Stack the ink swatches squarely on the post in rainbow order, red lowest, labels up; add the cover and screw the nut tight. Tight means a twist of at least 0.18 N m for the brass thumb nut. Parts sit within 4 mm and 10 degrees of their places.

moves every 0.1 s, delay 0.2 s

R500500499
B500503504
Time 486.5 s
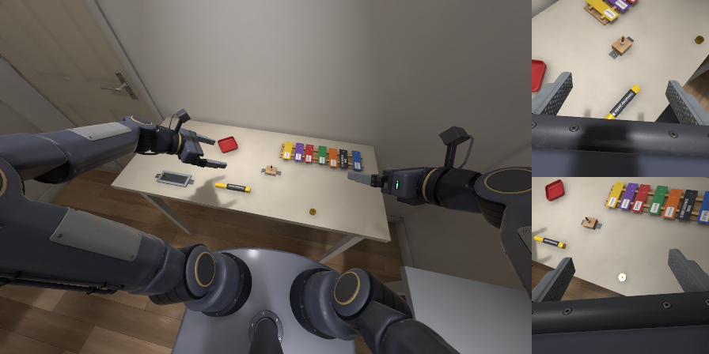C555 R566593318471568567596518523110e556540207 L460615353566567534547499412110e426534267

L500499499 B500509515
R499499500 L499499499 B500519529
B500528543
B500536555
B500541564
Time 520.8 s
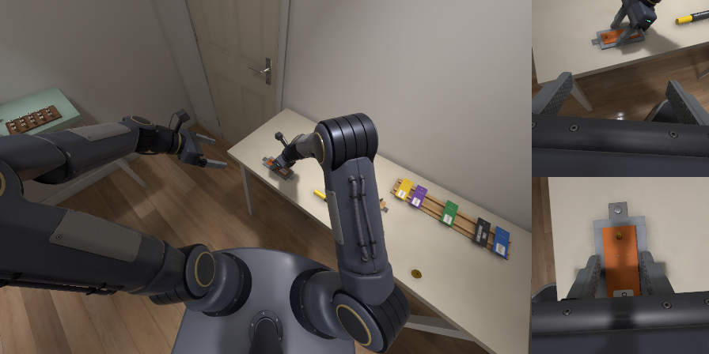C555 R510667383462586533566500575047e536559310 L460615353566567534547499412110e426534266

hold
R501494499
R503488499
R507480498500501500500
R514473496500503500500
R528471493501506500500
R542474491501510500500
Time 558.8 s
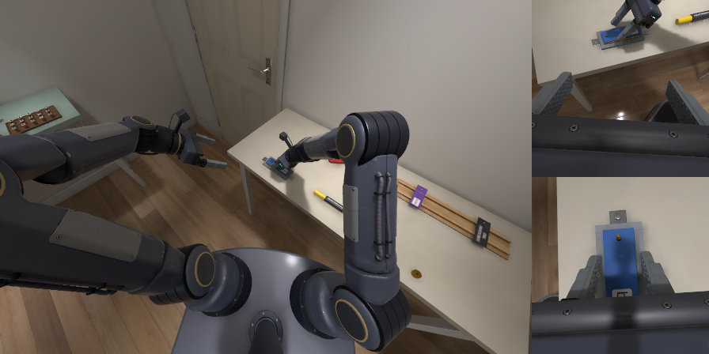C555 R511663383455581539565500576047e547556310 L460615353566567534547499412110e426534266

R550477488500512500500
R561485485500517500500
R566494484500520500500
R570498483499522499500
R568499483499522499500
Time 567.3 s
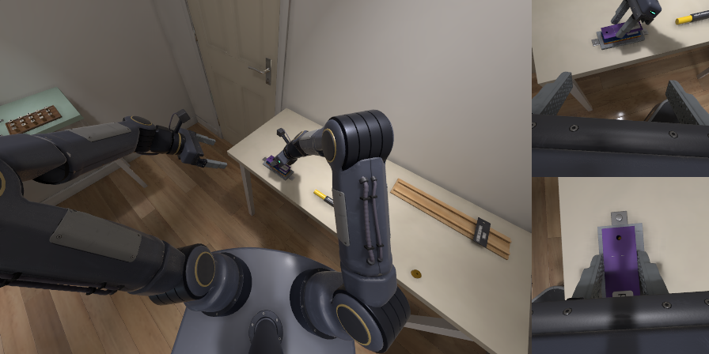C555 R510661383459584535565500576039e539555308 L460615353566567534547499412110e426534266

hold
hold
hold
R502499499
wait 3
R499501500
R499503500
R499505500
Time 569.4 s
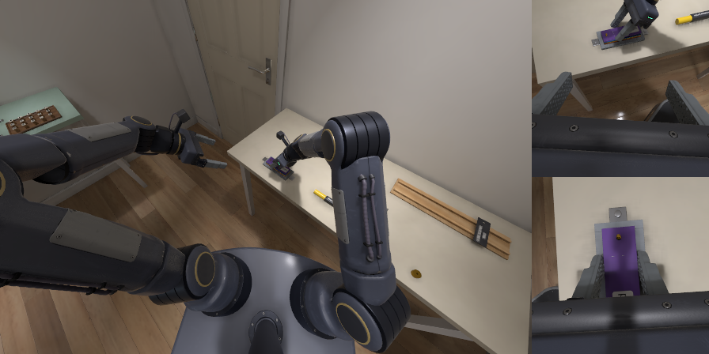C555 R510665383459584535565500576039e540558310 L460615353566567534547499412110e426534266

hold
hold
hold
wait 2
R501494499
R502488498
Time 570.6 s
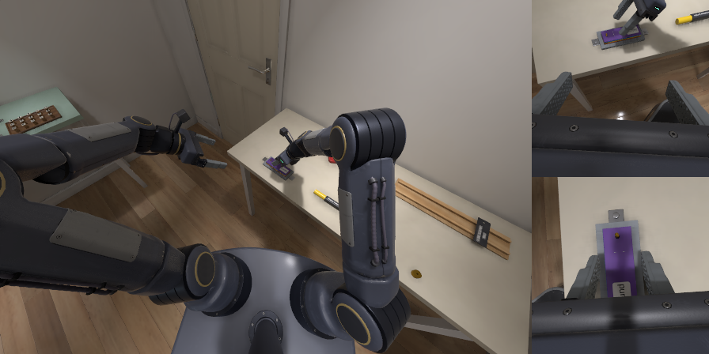C555 R514657382459583537566500575047e543552305 L460615353566567534547499412110e426534266

R562493476500513500500
R564497475500515501500
R562499476500516501500
R563500475500517500500
R564500475501517499500e525493480
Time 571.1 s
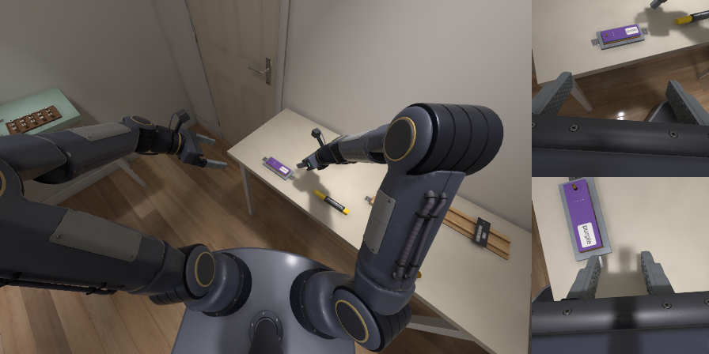C555 R546651370467583545581500558047e563542292 L460615353566567534547499412110e426534266

R563500475501516500500
R563500475500516500500
R565499475500517500500
R564499475500517500500
R563500475501516500500
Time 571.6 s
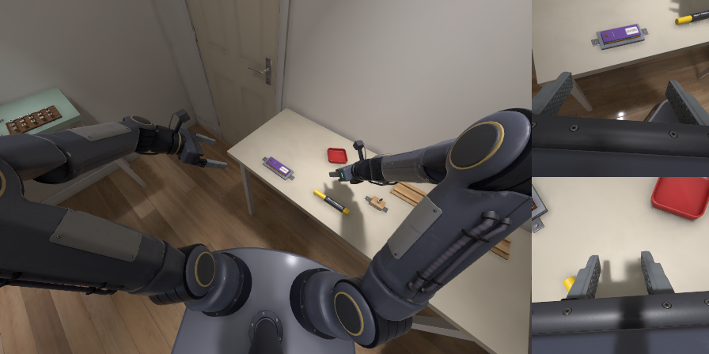C555 R576651359481582553594500534047e574539284 L460615353566567534547499412110e426534266

R563500474501516500500
R564500474501517500500
R563499475500517500500
R564499474500517499500
R564499474501516499500
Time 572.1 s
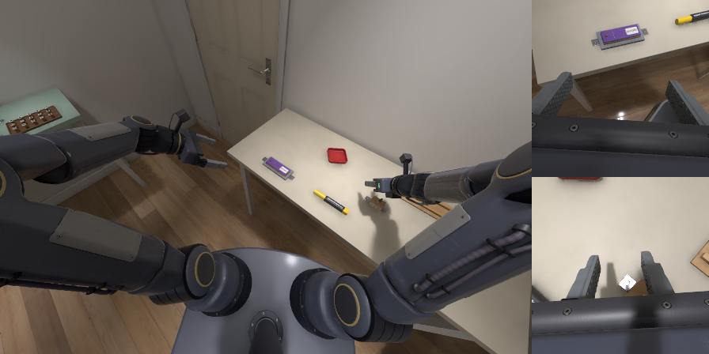C555 R614651346499581558600501500047e585540277 L460615353566567534547499412110e426534266

R562499474501516500500e512508507
R564500473500517500500e512510511
R563499474500517499500e514512511
R563499473501517499500e517514511
R563499473501517499500
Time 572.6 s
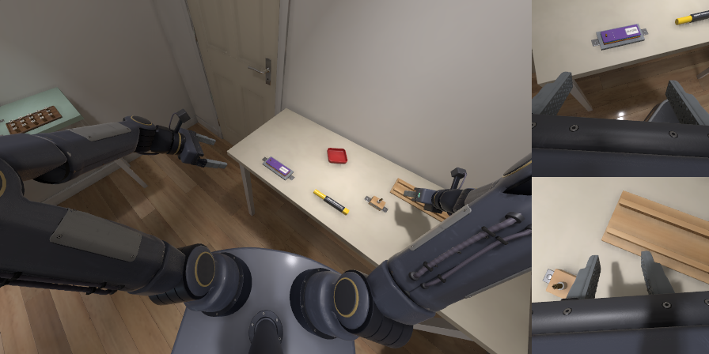C555 R645651334515581556596501473047e590543279 L460615353566567534547499412110e426534266

R563499473501516499500
R563499473501515499500
R562500473500515499500
R559503474500512499500
R553507477501508499500
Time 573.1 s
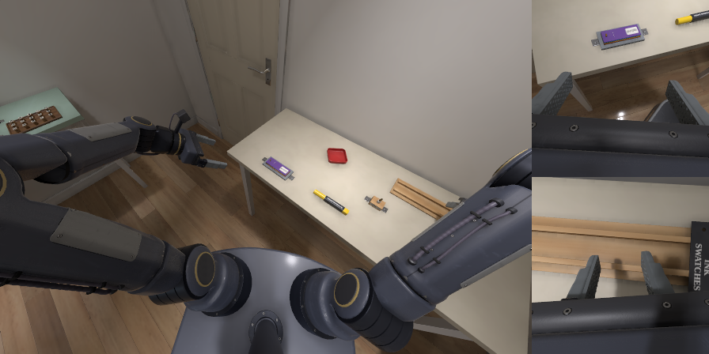C555 R682651319533580549583500444047e603556286 L460615353566567534547499412110e426534266

R542513481501505500500
R530516487500503500500
R517515493
R506511497
R501505498
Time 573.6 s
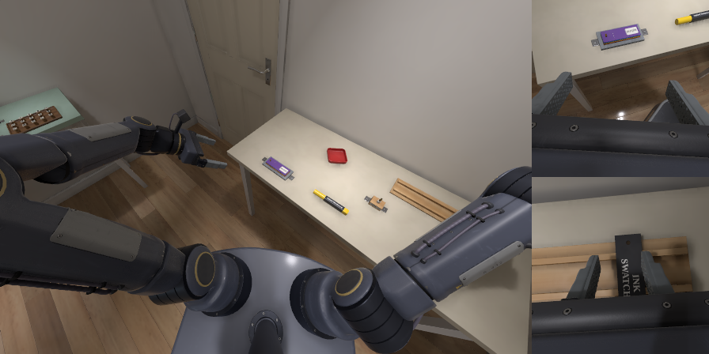C555 R704657310538581545576501435047e615569287 L460615353566567534547499412110e425534266

R499501499
hold
hold
hold
hold
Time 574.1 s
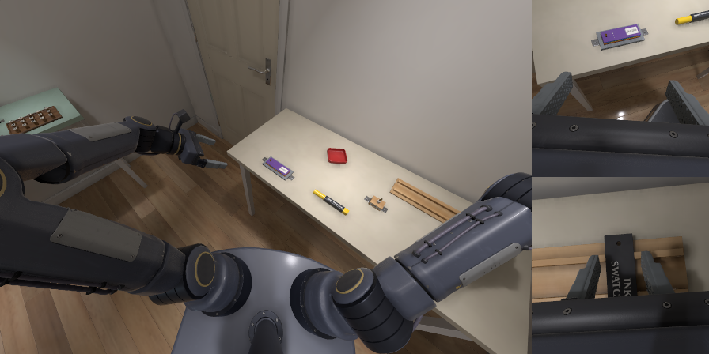C555 R706660309539580545576500435047e617572287 L460615353566567534547499412110e425534266

R498498500e498501503
Re498501503
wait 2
R499499499
hold
R499500499
R499503499
R499508499
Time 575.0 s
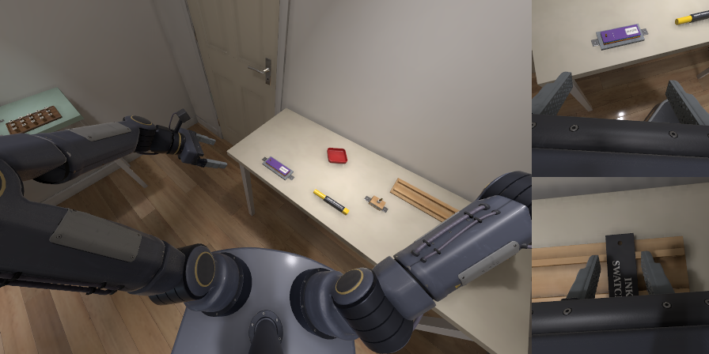C555 R706660309539580545576500435047e616572287 L460615353566567534547499412110e425534266

R499512499
R499512499
R499509499
R499506499
hold
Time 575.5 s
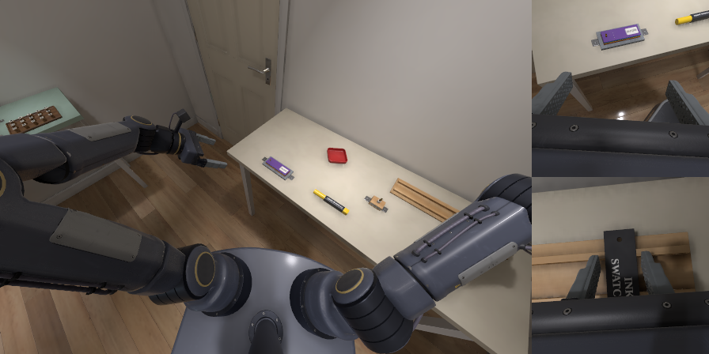C555 R706665309539580545576500435047e618574287 L460615353566567534547499412110e425534266

hold
R499498500500500500489
hold
hold
hold
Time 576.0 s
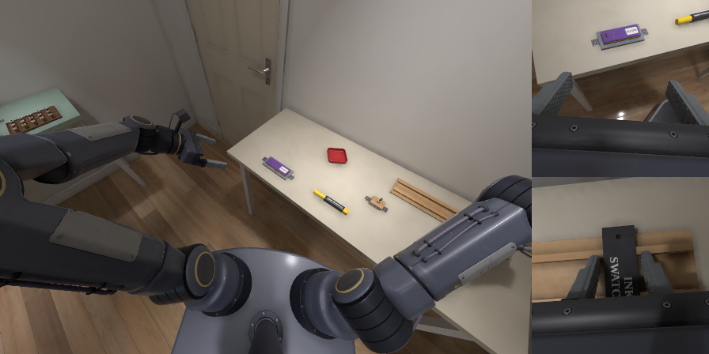C555 R706666309539580545576500435047e618575287 L460615353566567534547499412110e425534266

hold
hold
hold
R499499499500500499496
hold
hold
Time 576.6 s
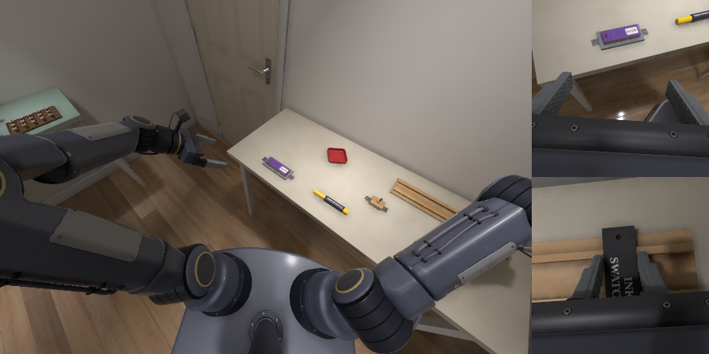C555 R706666309539580545576500435039e618575287 L460615353566567534547499412110e425534266

R499494499
R498488500
R492478502501499500500
R484472505500498500500
R469469512500496500500
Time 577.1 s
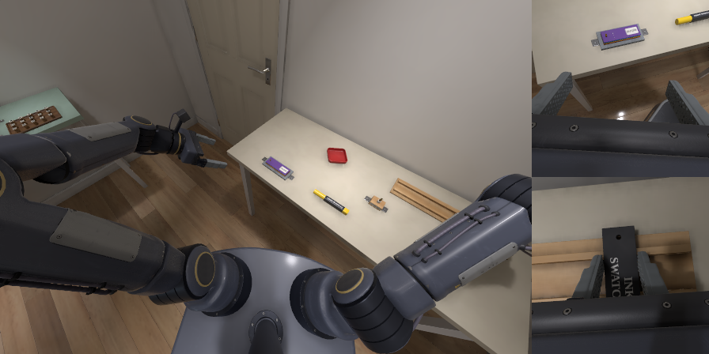C555 R706664309539580545576500435039e617573287 L460615353566567534547499412110e425534266

R455474518500494501500e469464501
R444483522500490501500e468466499
R438490525499486501500
R437497525499485501500
R435499526499484501500
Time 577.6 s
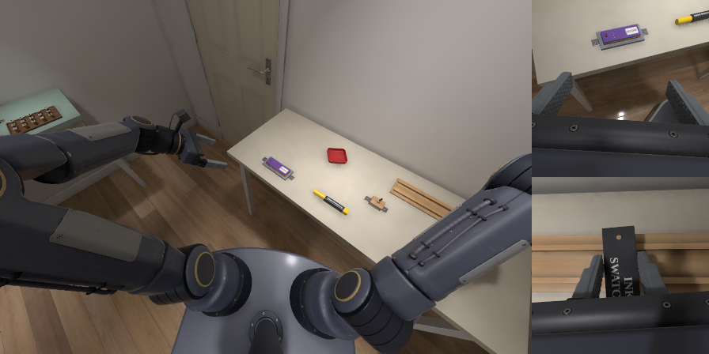C555 R684651318533580550583500444039e602554285 L460615353566567534547499412110e426534266

R434500527500483500500
R435499526500483500500
R435499526499483501500
R436499525499483501500
R435500525499483501500
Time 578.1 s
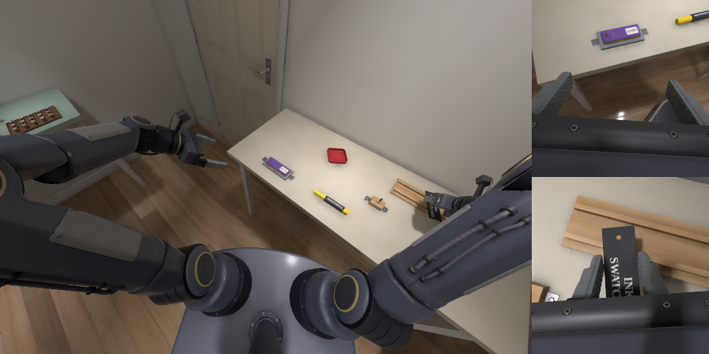C555 R650650331518581556596499471039e591543279 L460615353566567534547499412110e426534266

R437500524500484501500
R437499524500483500500e486494501
R436499524500483500500e484495505
R435500525499483500500e485497507
R435500525499483500500e486499509
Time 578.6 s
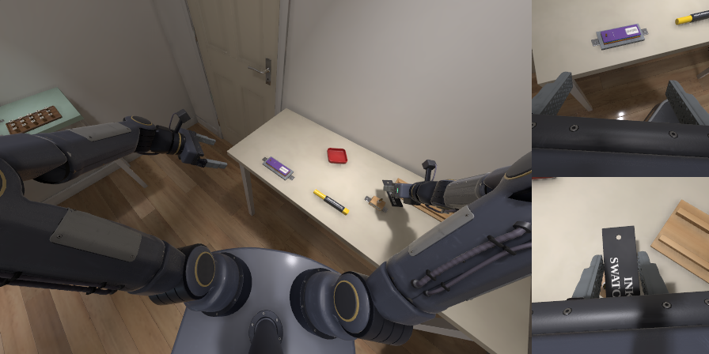C555 R616651345499582558600500502039e583539277 L460615353566567534547499412110e426534266

R437499523499484500500e485499511
R437499523500484501500e483500514
R436499524500483501500
R436499524500483500500
R437499523500484500500
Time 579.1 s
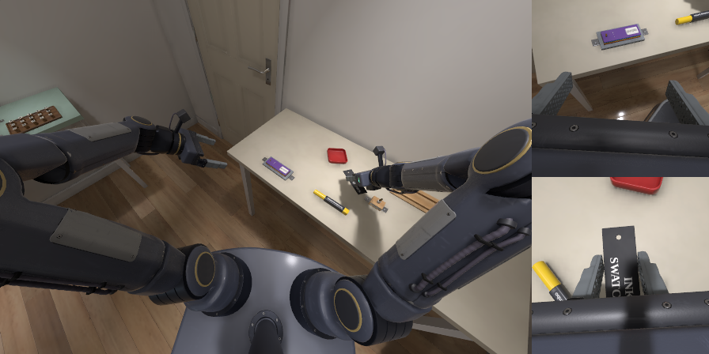C555 R585651356484583554596500529039e577539282 L460615353566567534547499412110e426534266

R436499523500484500500
R437499523500483500500
R438499522500483500500
R439500522500485500500
R439501523500486500500
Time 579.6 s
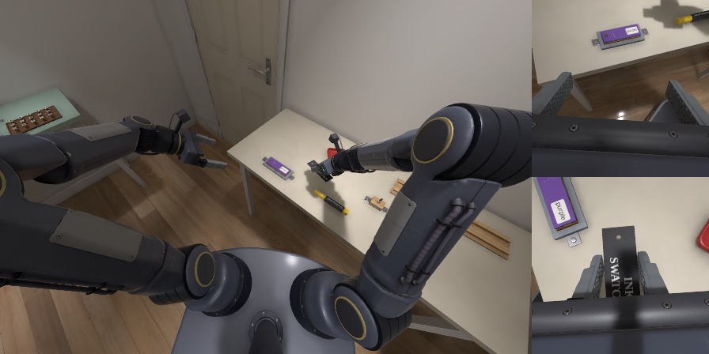C555 R551651368469583546582500557039e563541292 L460615353566567534547499412110e426534266

R440504522500488500500
R446509520500492500500
R459515515500496500500
R470518511500498500500
R485516506
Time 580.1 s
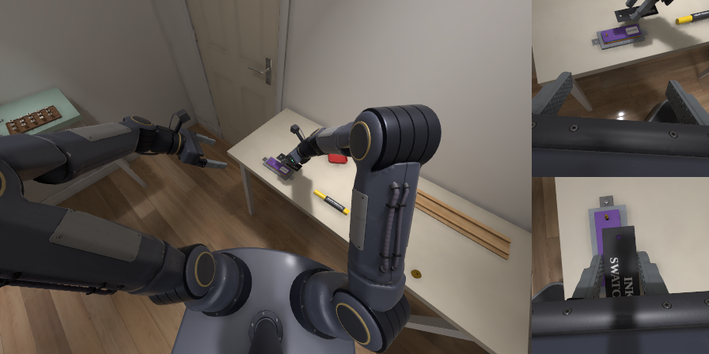C555 R519653380459584537567500574039e546549302 L460615353566567534547499412110e426534266

R495512502
R500506500
hold
hold
hold
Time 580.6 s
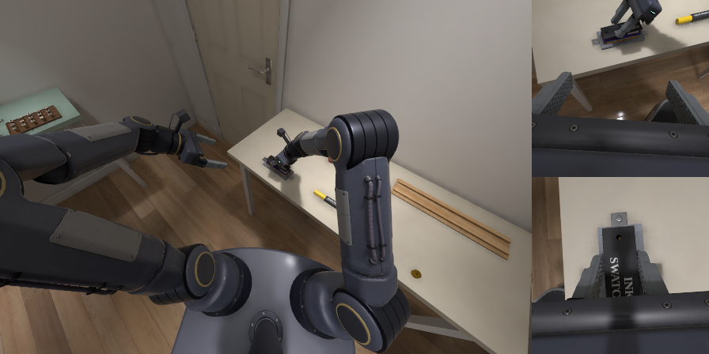C555 R510661383459584536566500575039e541555308 L460615353566567534547499412110e426534266

hold
R502500498
R503500498
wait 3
R500501500e497502501
R499502500e497503502
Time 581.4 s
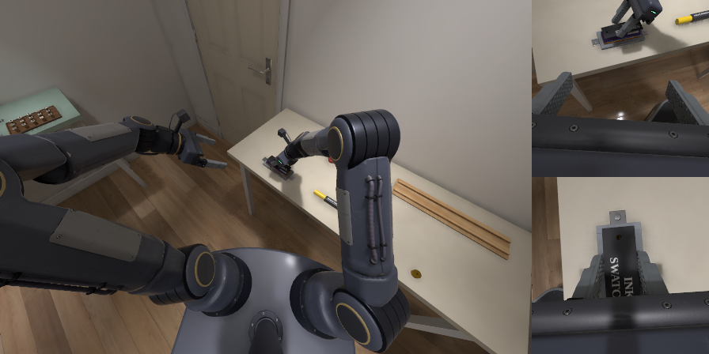C555 R511661383459584536566500575039e541555308 L460615353566567534547499412110e426534266

R499504499e499503503
R501505499e501503504
R501506499e501504504
R500505499e501504503
R500503499e501503502
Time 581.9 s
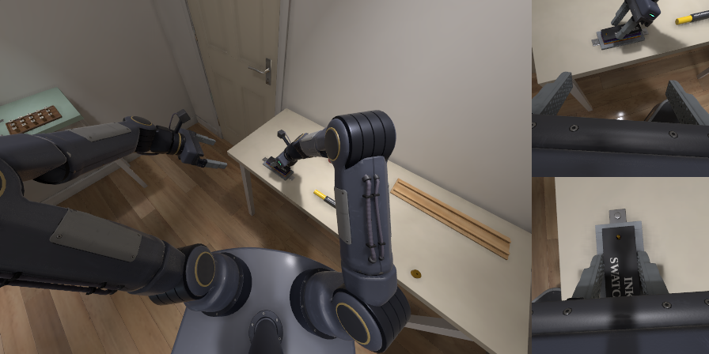C555 R510663383459584536566500575039e541556309 L460615353566567534547499412110e426534266

Re500501501
hold
hold
R501499499501500500510
R501499499501500500506
hold
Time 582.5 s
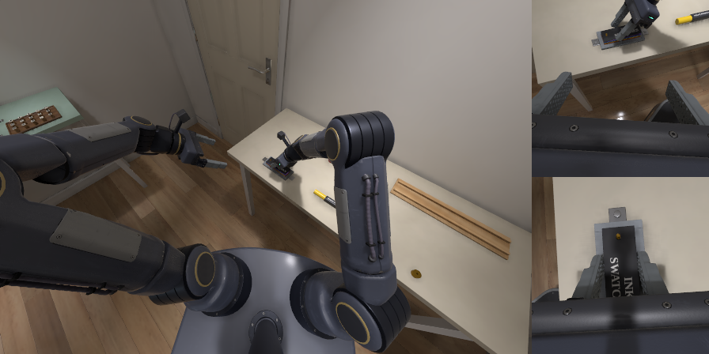C555 R510665383459584536566500575039e541557310 L460615353566567534547499412110e426534266

hold
hold
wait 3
R501494498
R502488497
R507480493
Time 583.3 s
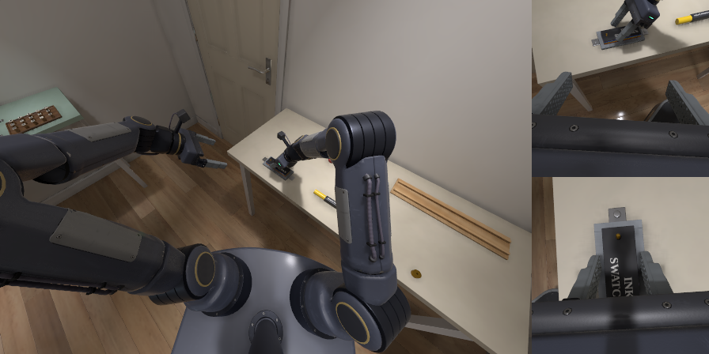C555 R510664383459584536566500575045e542557309 L460615353566567534547499412110e426534266

R513475486499500500500
R525475475498499499500
R535480464497499497500
R543487456496498496500
R547494452495498495500
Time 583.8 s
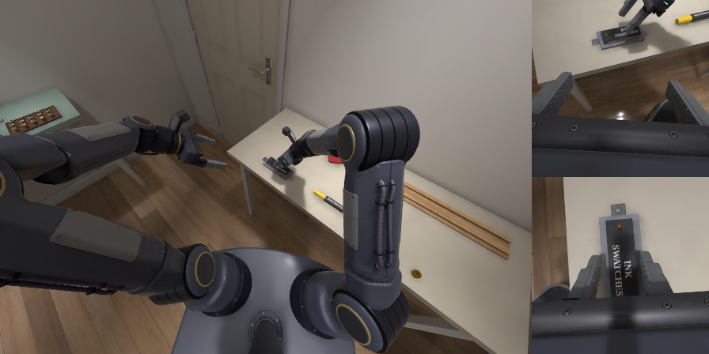C555 R518654376460585535565500576045e547546299 L460615353566567534547499412110e426534266

R549499451495498494500
R549501451495498494500
R549501451495498494500
R549501450494498493500
R549501450494498493500e512490475
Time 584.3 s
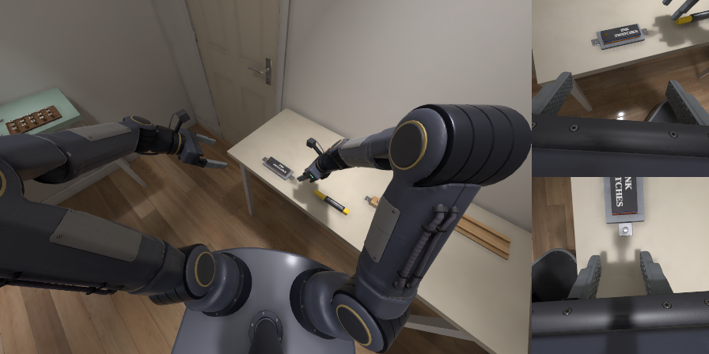C555 R540651354466590528563500578045e556538287 L460615353566567534547499412110e426534266

R548501452495497494500e512492476
R549501450495497494500e515493475
R549501450494498493500e516494475
R548501452494498493500e515495476
R549500452495498493500e514497475
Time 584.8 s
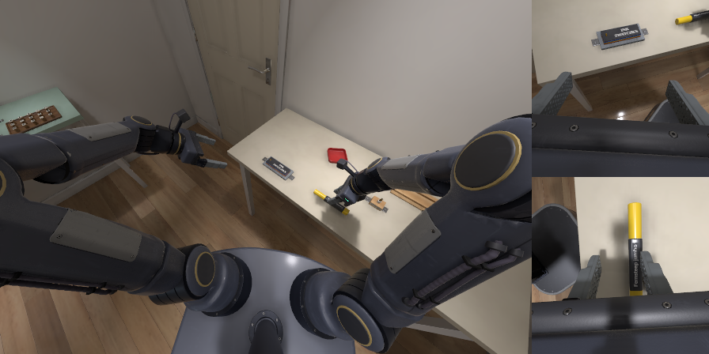C555 R566651329475595519560500580045e565533273 L460615353566567534547499412110e426534266

R550500451495498493500
R550500451495498493500
R549500451495498493500
R550500451495498493500
R550501451495498493500
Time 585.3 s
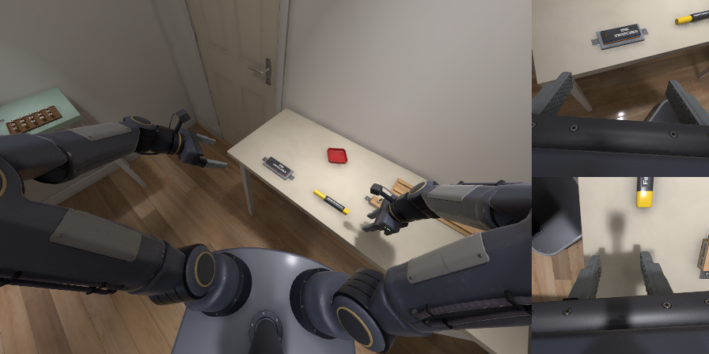C555 R594652302487599509557500582045e576532256 L460615353566567534547499412110e426534266

R549502453495498493500e505501495
R540505460496498494500e501501509
R531507469497499495500e502502518
R526509474498499497500e505503524
R524514477498499498500e510507533
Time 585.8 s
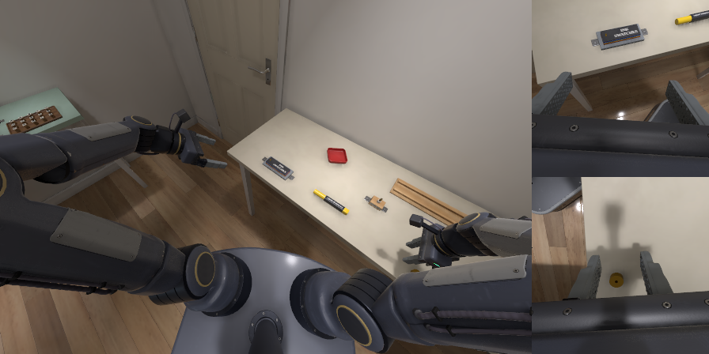C555 R616653281496600503554500584045e579533252 L460615353566567534547499412110e426534267

R521521481499500498500e518511534
R513521487
R506516492
R502508497
R500503499
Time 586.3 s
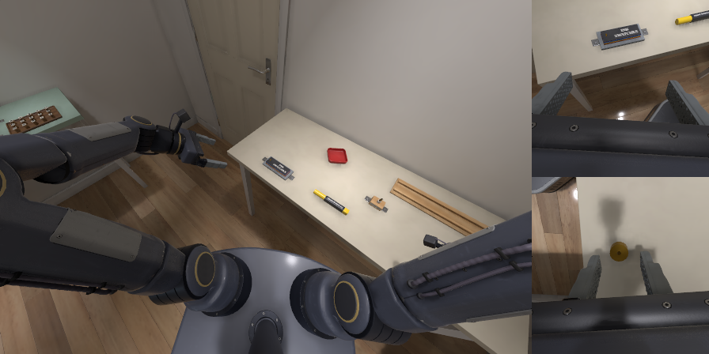C555 R627662271499600500554500584045e586537266 L460615353566567534547499412110e426534266

hold
hold
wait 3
R498499499
hold
hold
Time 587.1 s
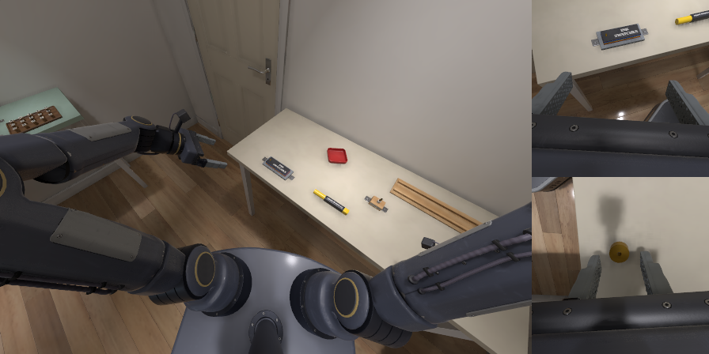C555 R628664270500600500554500584045e588538268 L460615353566567534547499412110e426534267

R500500499
hold
R500501499500500500491
R499503499
R499507499
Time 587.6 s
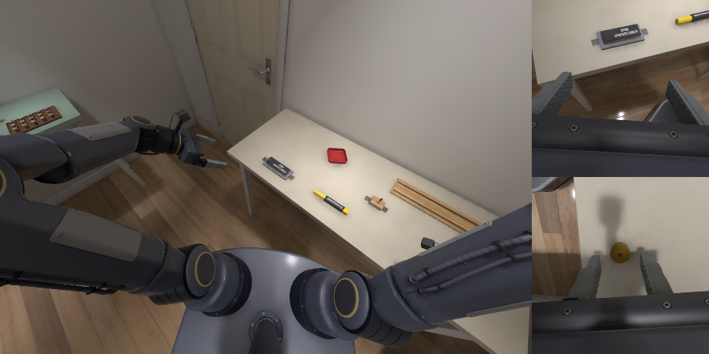C555 R627664270500600500554500584045e588538268 L460615353566567534547499412110e426534267

R500511499
R500513499
R500510499
R499507499
hold
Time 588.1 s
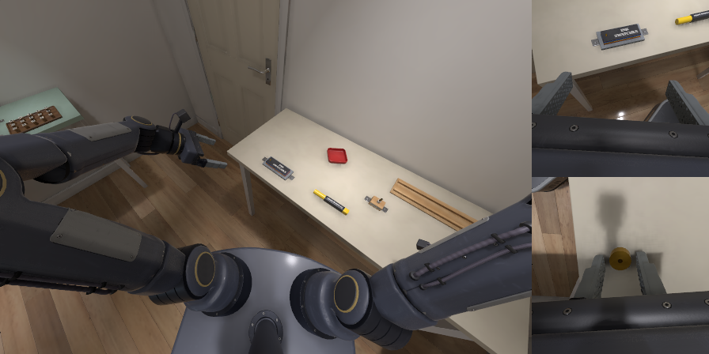C555 R627670270500600500554500584036e592541271 L460615353566567534547499412110e426534266

hold
R500499500500500500485
hold
hold
hold
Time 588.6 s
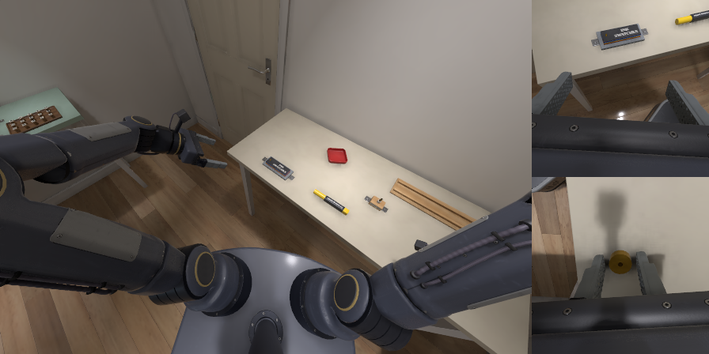C555 R627670270500600500554500584036e593542272 L460615353566567534547499412110e426534267

hold
hold
R500500499500500500495
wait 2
R499495499
R499488500
R496478503
R492471506
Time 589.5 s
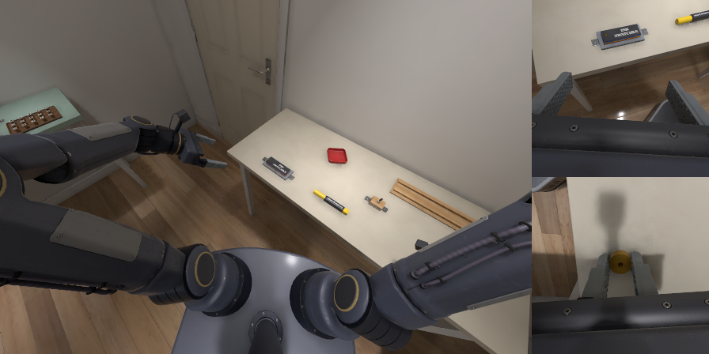C555 R627669270500600500554500584025e592541272 L460615353566567534547499412110e426534266

R487473511e476484473
R483480514e483488469
R482482517e490492461
R479484520e500497450
R471488527e509503454
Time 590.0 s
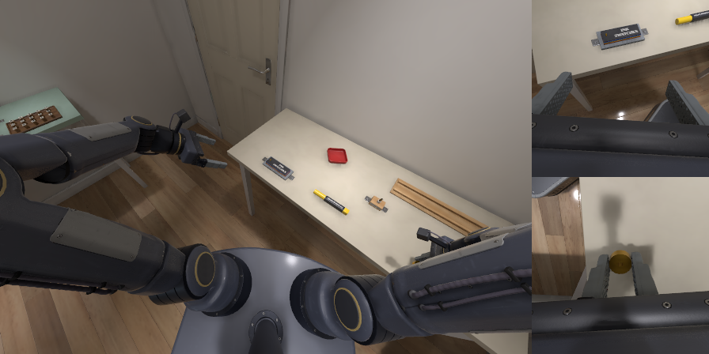C555 R621657275500600500554500584025e582534260 L460615353566567534547499412110e426534267

R463491535500499500500
R458494541500493500500
R456497543500484500500
R455499543501471500500
R457500540501460500500
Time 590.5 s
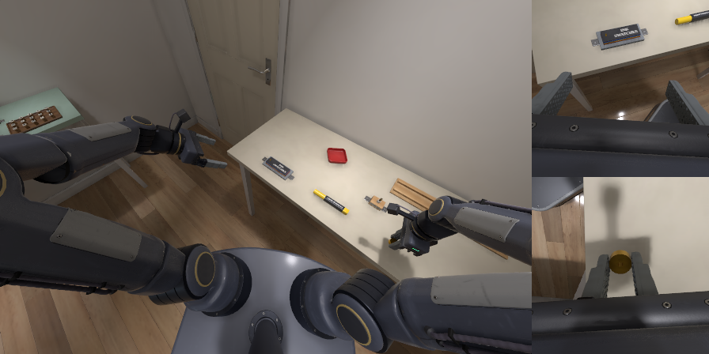C555 R603652293500600499547500588025e582533247 L460615353566567534547499412110e426534267

R459500538501453501500
R461500537500450501500
R462500537500449501500
R462500537500449501500
R462499537500449501500
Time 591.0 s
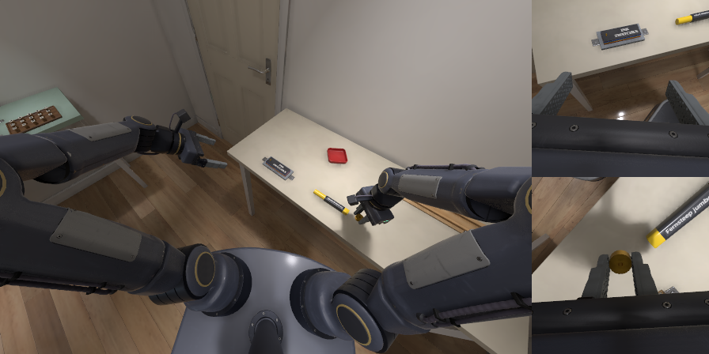C555 R579652315501600500463501593025e571532267 L460615353566567534547499412110e426534266

R462499536500450501500
R462500536501450501500
R463500535501451501500
R463500535501451500500
R462499536500450500500
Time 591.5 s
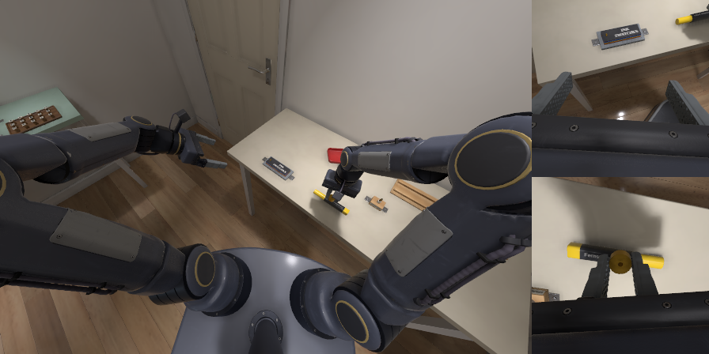C555 R561652332500600500406500535025e567535278 L460615353566567534547499412110e426534266

R463499535500451500500
R463499536500450501500
R463500536500450501500e488518529
R462500536501450501500
R462499535501450500500
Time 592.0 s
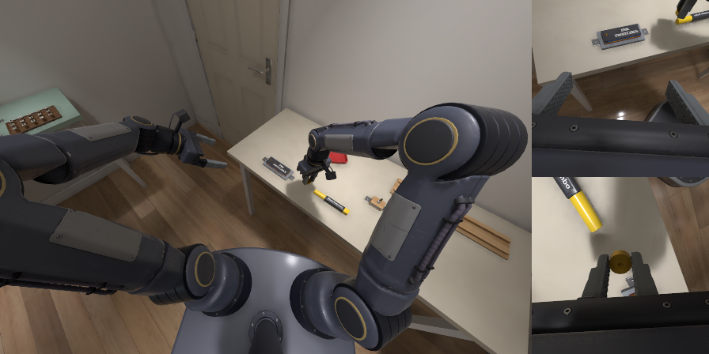C555 R539652353500600499420500440025e561544297 L460615353566567534547499412110e426534266

R464499535501451500500
R463500536500450500500
R464500535500452500500
R463501535501457501500
R464503534501466501500
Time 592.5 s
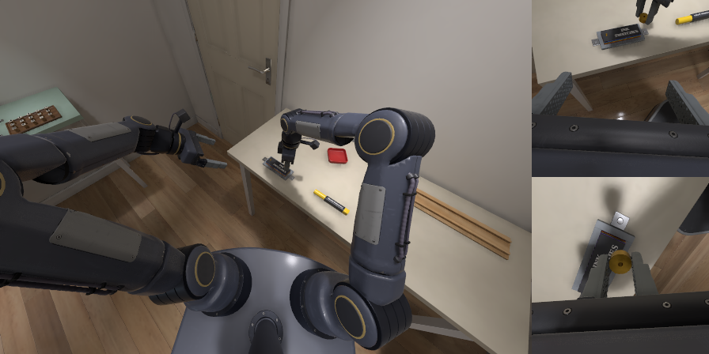C555 R520652370501600499490499401025e556555309 L460615353566567534547499412110e426534266

R469505529501477500500
R475507524501487500500
R484508516
R492508508
R498505502
